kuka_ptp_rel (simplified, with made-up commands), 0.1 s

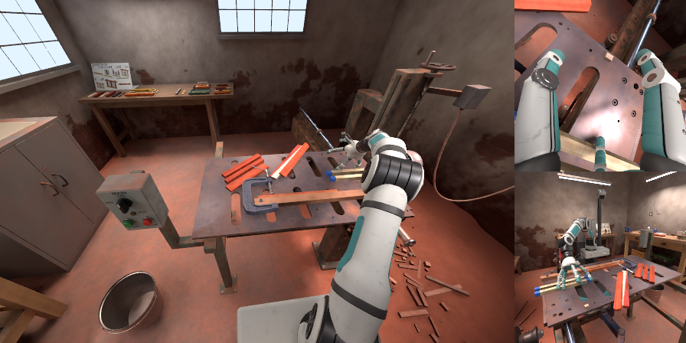R joints 36 47 62 34 42 53, 771 -403 65, 64 -1 -77, -25 -95 -20, 158, tips 0 -90 147, 86 -28 147, 53 73 147, -52 72 147, -86 -28 147. Torso joints 474. Base. Head -7 40. Camera 27 174 630, 76 -9 -64, -12 -99 0

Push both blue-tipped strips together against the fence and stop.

PTP_REL {A1 0.55, A2 -1.55, A3 2.26, A4 -0.72, A5 0.50, A6 -0.02}
